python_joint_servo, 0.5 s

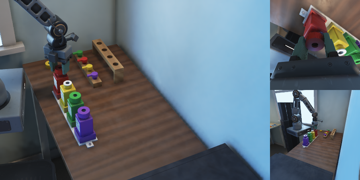R joints -23 5 139 0 36 -34, 329 116 898, 1 0 -100, 84 -54 1, 41. Torso joints 458. Base. Camera 345 -1092 1728, 19 76 -62, 98 -20 5
arm.servo_j([-0.409, 0.083, 2.422, -0.004, 0.629, -0.589])
arm.gripper.move(0.041)
torso.move(0.458)
base.move(0.000, 0.000, 0.000)

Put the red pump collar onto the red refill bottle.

arm.servo_j([-0.418, 0.081, 2.425, -0.014, 0.624, 0.339])
arm.gripper.move(0.037)
